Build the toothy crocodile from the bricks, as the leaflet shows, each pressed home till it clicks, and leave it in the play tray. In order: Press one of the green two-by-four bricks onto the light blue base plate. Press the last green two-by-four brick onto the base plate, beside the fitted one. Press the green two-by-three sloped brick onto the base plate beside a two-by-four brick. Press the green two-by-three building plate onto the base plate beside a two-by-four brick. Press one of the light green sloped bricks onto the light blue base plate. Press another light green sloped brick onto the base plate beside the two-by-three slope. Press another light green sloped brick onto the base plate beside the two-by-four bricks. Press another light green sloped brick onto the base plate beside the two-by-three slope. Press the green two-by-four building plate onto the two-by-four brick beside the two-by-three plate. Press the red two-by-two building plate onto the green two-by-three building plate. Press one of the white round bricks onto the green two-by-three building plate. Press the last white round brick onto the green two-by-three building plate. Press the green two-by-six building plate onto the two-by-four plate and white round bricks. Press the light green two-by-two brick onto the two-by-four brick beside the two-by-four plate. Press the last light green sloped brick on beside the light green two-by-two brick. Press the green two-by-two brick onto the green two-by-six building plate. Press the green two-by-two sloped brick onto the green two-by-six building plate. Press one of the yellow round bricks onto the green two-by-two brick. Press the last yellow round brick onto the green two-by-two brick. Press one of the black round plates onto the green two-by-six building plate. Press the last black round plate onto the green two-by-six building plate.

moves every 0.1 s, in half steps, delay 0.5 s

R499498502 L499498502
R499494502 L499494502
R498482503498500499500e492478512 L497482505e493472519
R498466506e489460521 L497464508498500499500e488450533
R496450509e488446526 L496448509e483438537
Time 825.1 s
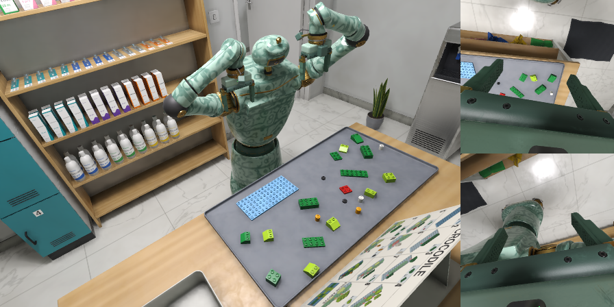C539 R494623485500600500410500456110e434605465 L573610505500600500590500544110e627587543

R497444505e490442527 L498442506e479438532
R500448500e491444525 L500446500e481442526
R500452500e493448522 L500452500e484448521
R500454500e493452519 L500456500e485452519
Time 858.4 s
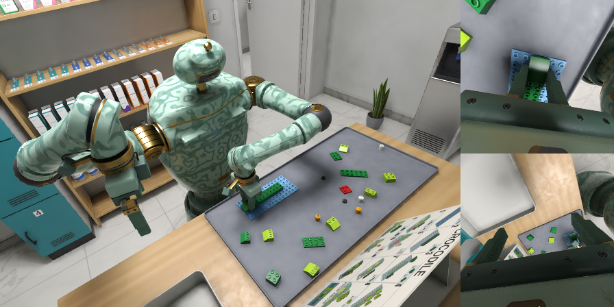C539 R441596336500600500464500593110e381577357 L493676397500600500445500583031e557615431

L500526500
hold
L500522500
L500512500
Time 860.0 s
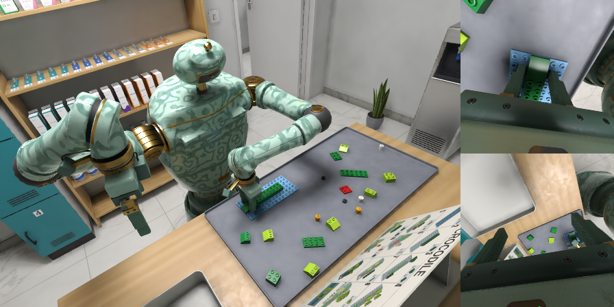C539 R441596336500600500464500593110e381577357 L493677397500600500445500583039e557615431

L534460510500490500500e528484523
L566472519500480500500
L589484529502474501500
L597490534502470501500
L601494539501470498500
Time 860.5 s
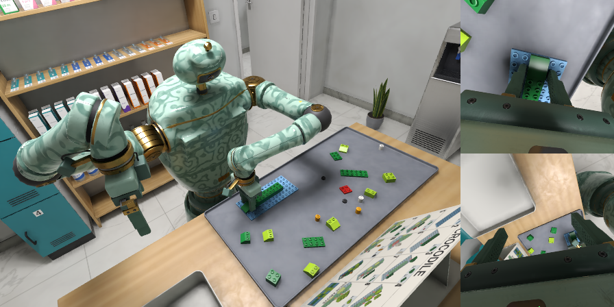C539 R441596336500600500464500593110e382577357 L493676397500600499445501583038e557614431

L602494542501470498493
L599496545501470498500
L599498550501468498500
L597498553501468498500
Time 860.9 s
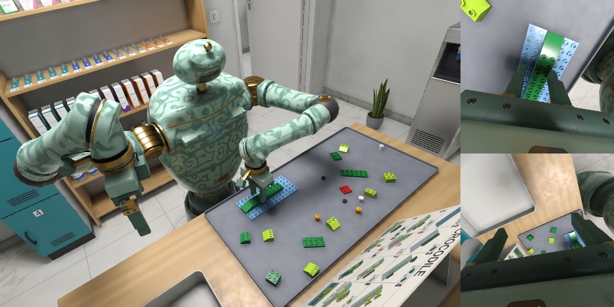C539 R441596336500600500464500593110e382577357 L505669400500600499435500576038e567611440

L595498556500470500500
L591500559500470500500
L589502562501470498500
L589502565503470499500
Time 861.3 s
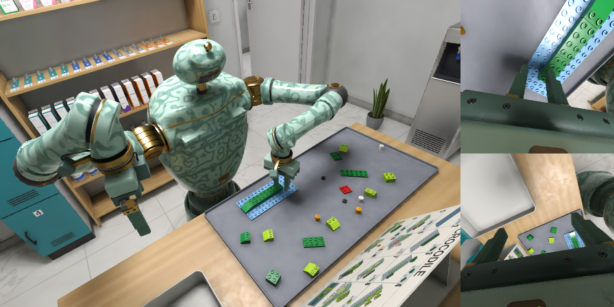C539 R441596336500600500464500593110e381577357 L526668408500600500420500560031e580610459

L587502568503470499500
L583502570501470498500
L580504571501468498500
L578506574500468500500
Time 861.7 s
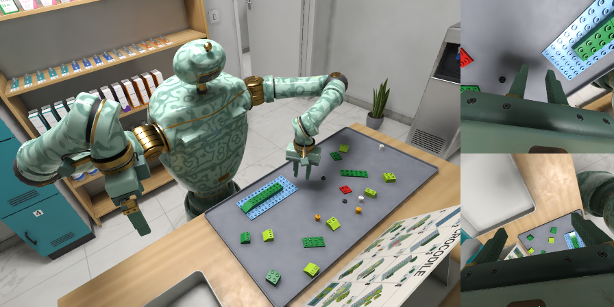C539 R441596336500600500464500593110e382577357 L547668420500600499408500540031e587610482

L576508578500470500500
L571510579501472498500
L563514572501474498500
L545516553501480498500
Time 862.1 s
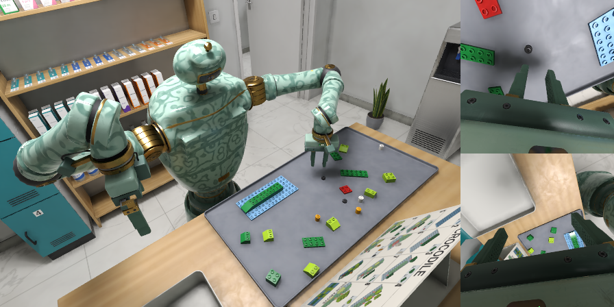C539 R441596336500600500464500593110e382577357 L566669434500600500402500519031e587611504

L528516535501486498500
L512510518
L503504507500498500500
hold
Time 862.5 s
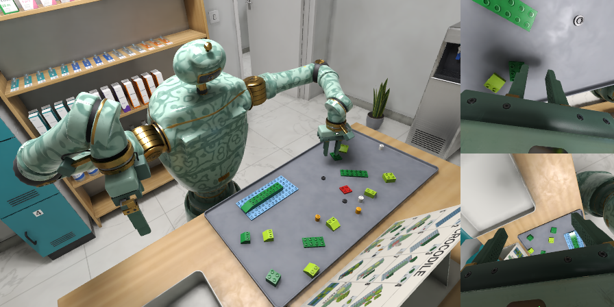C539 R441596336500600500464500593110e382577357 L582670450500600500400500496031e582613523

hold
L499512497
L501524498
L501528498
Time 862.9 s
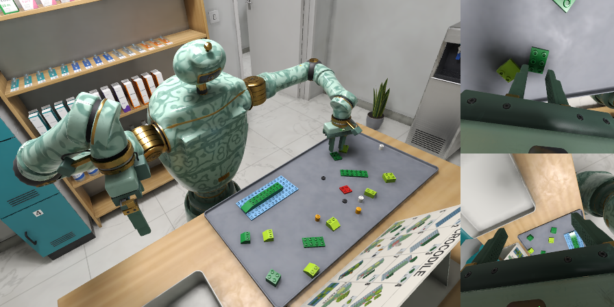C539 R441596336500600500464500593110e382577357 L589673458500600500401500485031e578614530

L500522500
L500512500
L500506500
hold
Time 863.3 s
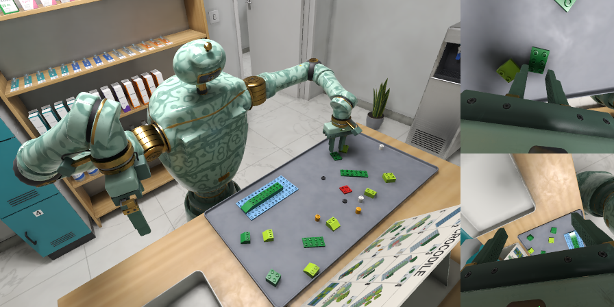C539 R441596336500600500464500593110e382577357 L589675458500600500401500485031e578614530

hold
L499500502500500500470
hold
hold
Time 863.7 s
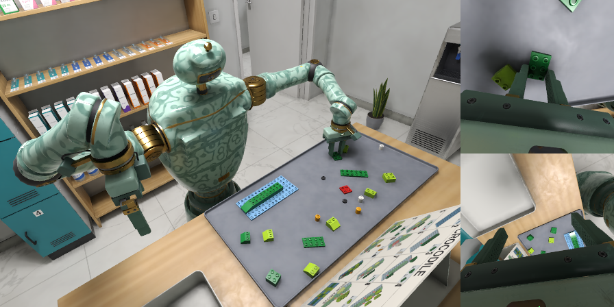C539 R441596336500600500464500593110e382577357 L589679458500600500401500485031e579614529

hold
hold
hold
L500478500
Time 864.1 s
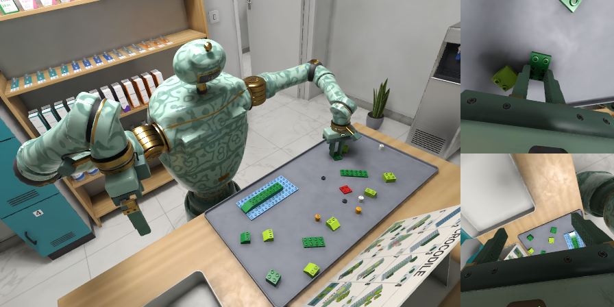C539 R441596336500600500464500593110e382577357 L589680457500600500401500485025e579615529

L495458497500502500500
L477454480500516500500
L456464462500532500500
L438476448500542500500
L425484442500546500500e525488440
L419488441500548500500
L418490442499548502500
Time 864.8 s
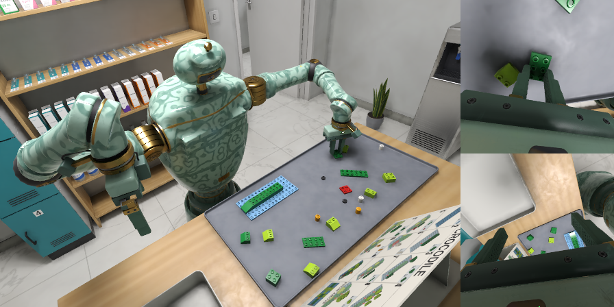C539 R441596336500600500464500593110e382577357 L589675457500600500401500486025e578614530

L416496446501548503500
L415496448499550502500
L414496449499550502500
L413498451499548502500
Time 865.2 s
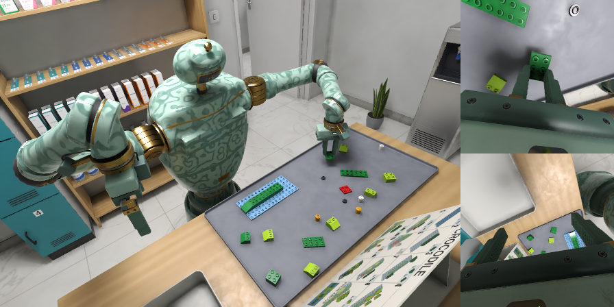C539 R441596336500600500464500593110e382577357 L577670447501600500401501513025e583612520

L411500454500548500500
L411502457500546500500
L425504466499540502500
L444506476499530502500
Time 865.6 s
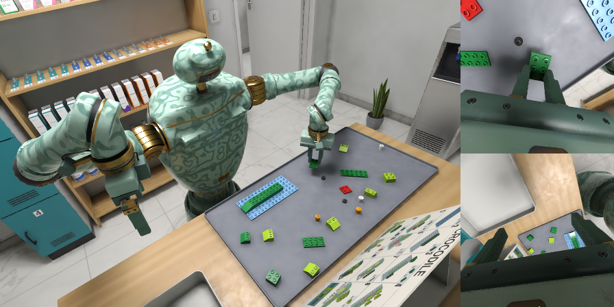C539 R441596336500600500464500593110e381577357 L559669436500600500412500547025e587611503

L470510488499516502500
L491514496
L499522502
L499528502500500500500
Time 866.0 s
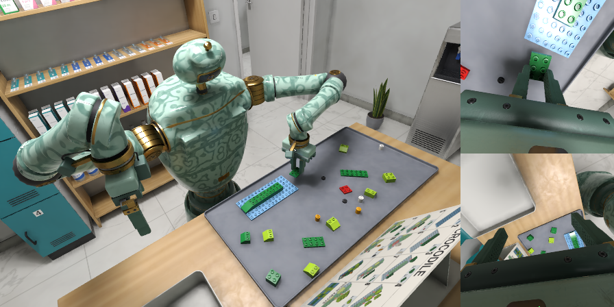C539 R441596336500600500464500593110e381577357 L540669426501600501434500575025e587610482

L500518500
hold
hold
L499500502
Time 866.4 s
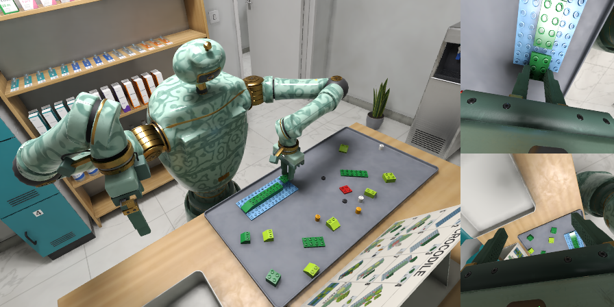C539 R441596336500600500464500593110e381577357 L532671422500600500445500584025e585612473

hold
hold
hold
L497504498
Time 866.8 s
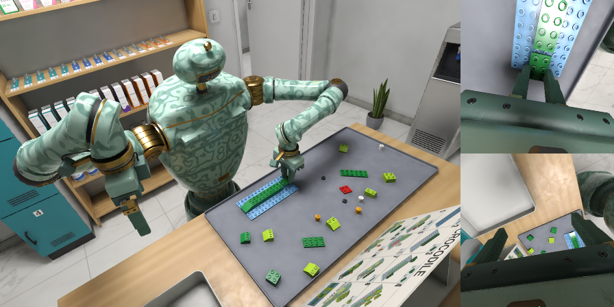C539 R441596336500600500464500593110e381577357 L532675422500600500445500584025e585614473

L492510495497500501500
L493510496
L496506500
L499504502
L499506502
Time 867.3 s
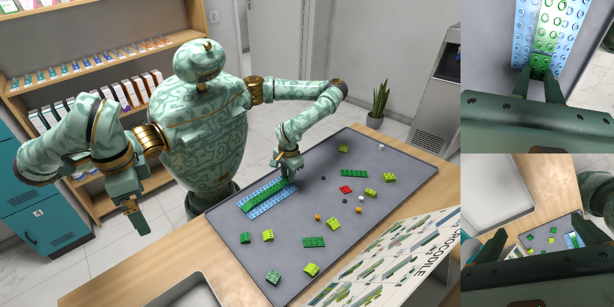C539 R441596336500600500464500593110e381577357 L532675422500600500445500584025e585614473

L500512500
L500516500
L500522500
L500526500
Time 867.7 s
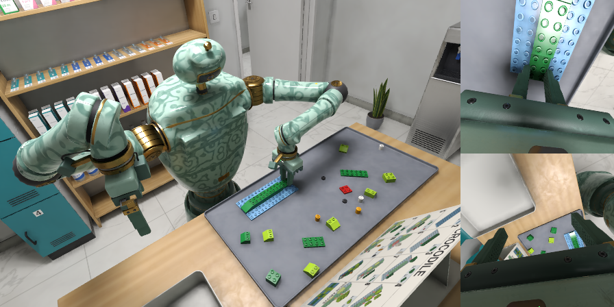C539 R441596336500600500464500593110e381577357 L531677422500600499445501584025e584615472

hold
L500522500
L500510500
L500500500
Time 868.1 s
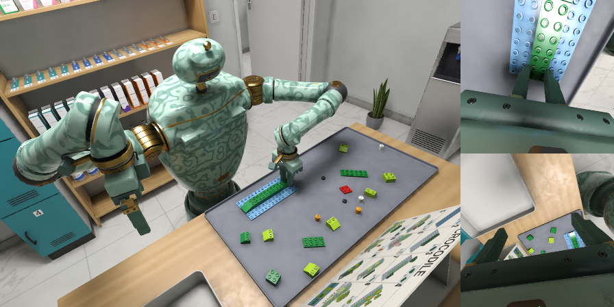C539 R441596336500600500464500593110e381577357 L531678422500600499445501584025e584616472

L500498500
hold
L499498502
hold
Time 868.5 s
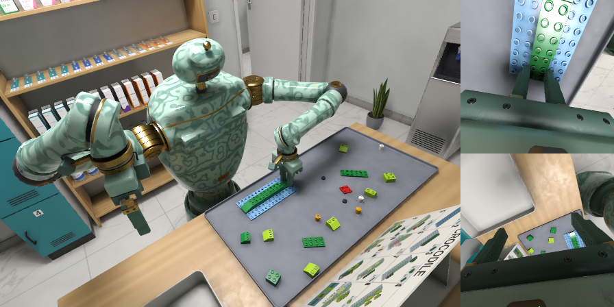C539 R441596336500600500464500593110e381577357 L531678422500600499445501584025e584616472

L500498500500500500510
L500498500
L499494502
L499478502
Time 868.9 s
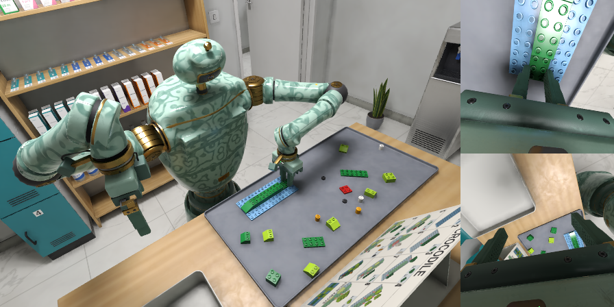C539 R441596336500600500464500593110e381577357 L531678422500600499445501584025e584616472

L503462499500496500500
L518466495500476500500
L534482491500452500500
L546492487500436500500
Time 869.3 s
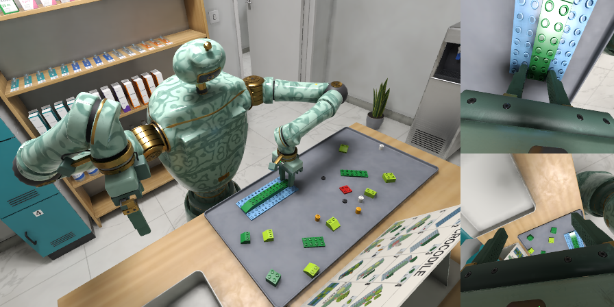C539 R441596336500600500464500593110e381577357 L531678422500600499445501584035e584616472

L552496486500428500500
L555496485501424498500
L555496485501424498507
L555498485498426499500
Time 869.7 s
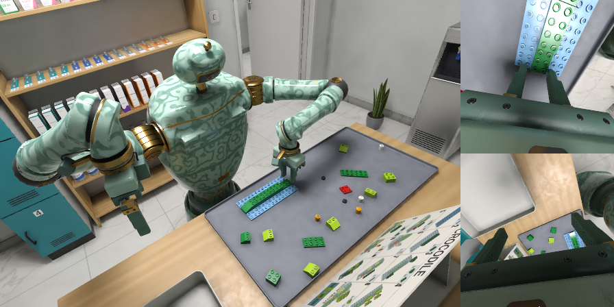C539 R441596336500600500464500593110e381577357 L534672421500600499436501577035e585613473

L555500485498426499500
L555498485500426500500
L555498485501424498500
L556498484501424498500
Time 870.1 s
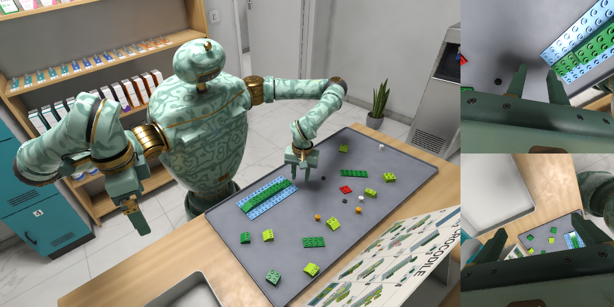C539 R441596336500600500464500593110e381577357 L545671418500600500406500534037e586614478

L555498485498426499500
L555500485498426499500
L555500485501426498500
L555498485501426498500
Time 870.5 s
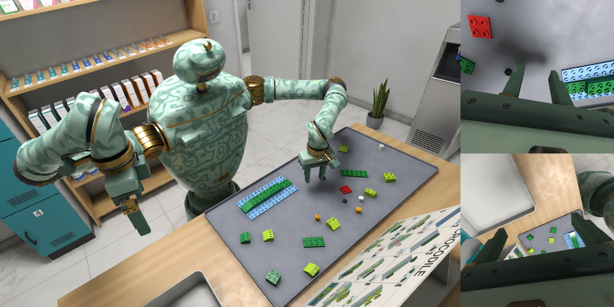C539 R441596336500600500464500593110e381577357 L556671414500600500402500479042e586616481

L553498484498426499500
L555500485498426499500
L555500485500426500500
L555500485500426500500
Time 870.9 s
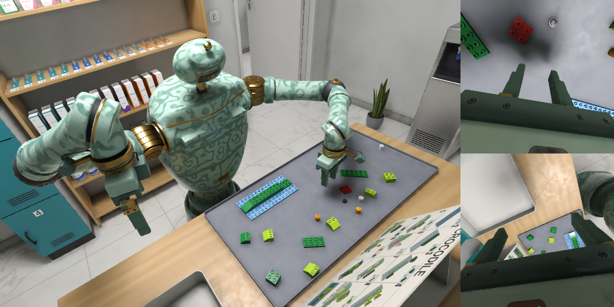C539 R441596336500600500464500593110e381577357 L568671411500600500428500431042e586618482

L555500485499426497500
L555502485499424497500
L555502485500426500500
L551502483500430500500
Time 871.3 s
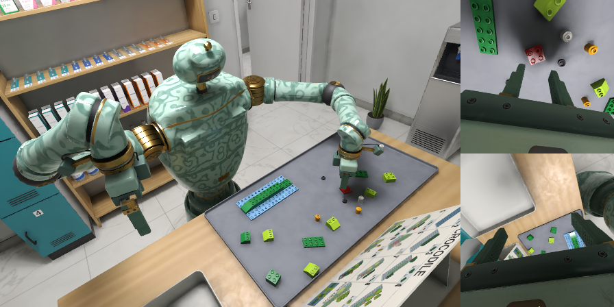C539 R441596336500600500464500593110e381577357 L580671408500600500474500403042e586620481

L547502485498434499500
L535504489498448499500
L525504495499466497500
L511502498501484498500
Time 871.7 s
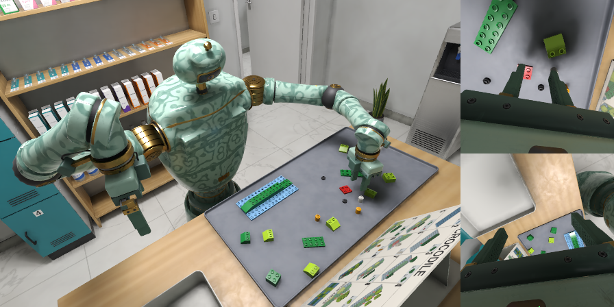C539 R441596336500600500464500593110e381577357 L592671404500600500529500404042e585622477

hold
hold
hold
L499506502
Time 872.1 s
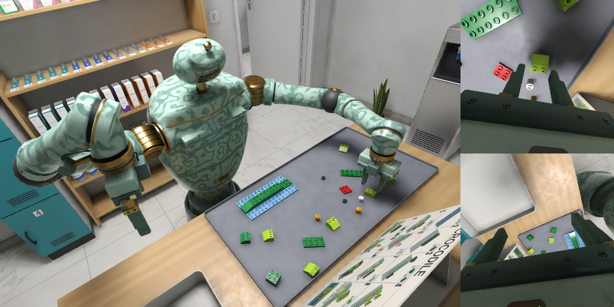C539 R441596336500600500464500593110e381577357 L601672401499600500567500425042e584623473

L496514502
L496526502
L499534502
L500528500
L500512500
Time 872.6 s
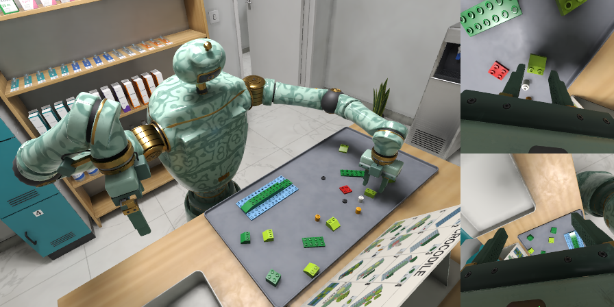C539 R441596336500600500464500593110e381577357 L601672401500600500570500428042e584623472

hold
hold
L500498500500500500460
L500500500500500500460
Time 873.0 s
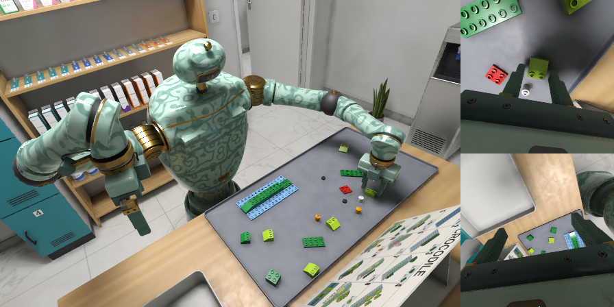C539 R441596336500600500464500593110e381577357 L601677401500600501570500428042e583626472

L499498502500500500467
L499498502
hold
hold
